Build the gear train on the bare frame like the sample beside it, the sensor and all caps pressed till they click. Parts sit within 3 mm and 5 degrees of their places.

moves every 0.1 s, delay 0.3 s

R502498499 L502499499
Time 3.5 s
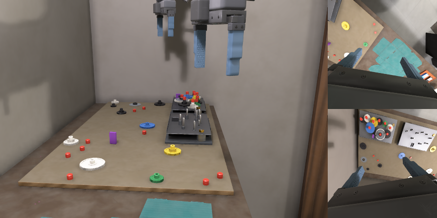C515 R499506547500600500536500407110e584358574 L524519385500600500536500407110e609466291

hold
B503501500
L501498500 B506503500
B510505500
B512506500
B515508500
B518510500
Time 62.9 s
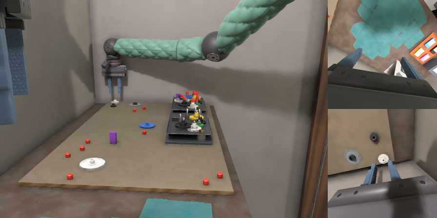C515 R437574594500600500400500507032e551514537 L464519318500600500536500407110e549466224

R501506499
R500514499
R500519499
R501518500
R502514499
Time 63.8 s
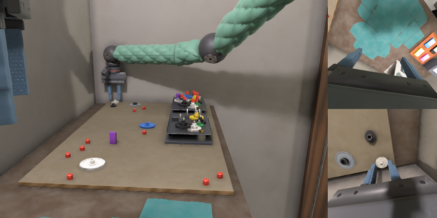C515 R436583594500600500400500507032e548516534 L464519318500600500536499407110e549466224

hold
hold
hold
hold
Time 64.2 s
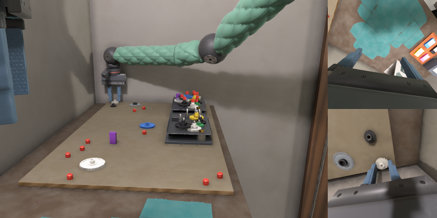C515 R436584594499600500400499507014e548516534 L464519318500600500536500407110e549466224

hold
R502491498e492494501
R504484496e498494504
R511475491e509499506
R520470482
R528471474
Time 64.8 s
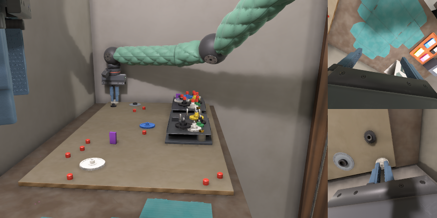C515 R436582594499600500400499507012e550515536 L464519318500600500536500407110e549466224

R533476469499499500500
R535483466499494499500
R535487465500488499500
R536490464500483499500
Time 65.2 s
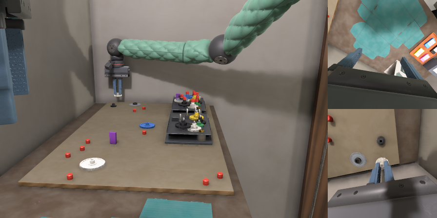C515 R444572586499600501400499507012e566519539 L464519318500600500536500407110e549466224

R537491464499481500500
R537493465499481500500
R537494464499480500500e535503501
R536494464499480499500
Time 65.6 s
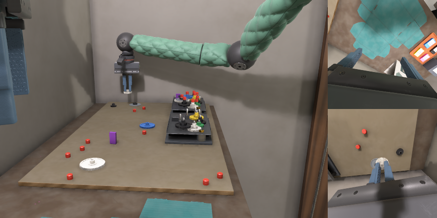C515 R459567572499600501401499489012e584524539 L464519318500600500536500407110e549466224

R536494464500480499500
R536494465500480500500
R537495464499480500500
R537494465499481500500
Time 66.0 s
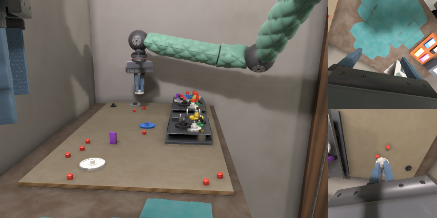C515 R474565558499600500408500462012e601525539 L464519318500600500536500407110e549466224

R537494464500480499500e531493501
R537494464500480499500e530491502
R536494465499480499500e529491501
R537494464499480500500e530492499
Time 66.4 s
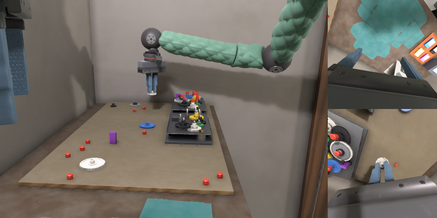C515 R489563544499600500422499438012e617524539 L464519318500600500536500407110e549466224

R536494465500481500500
R537495465500481500500
R536496466499481500500
R537497465499480500500
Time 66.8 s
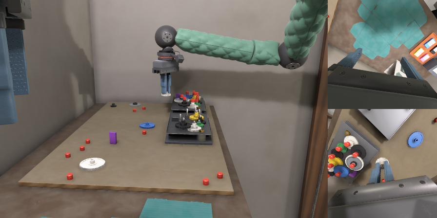C515 R504561530499600500443500418012e631521538 L464519318500600500536500407110e549466224

R536499465500481500500
R534502468500480500500
R529506472500481499500
R523510478500485499500
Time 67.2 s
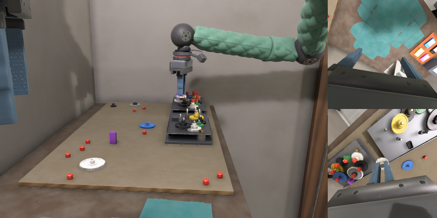C515 R518560516499600500467500405012e645516537 L464519318500600500536500407110e549466224

R515512485499491500500
R509511492499495500500e503504496
R504508497e500511493
R502504499e497511494
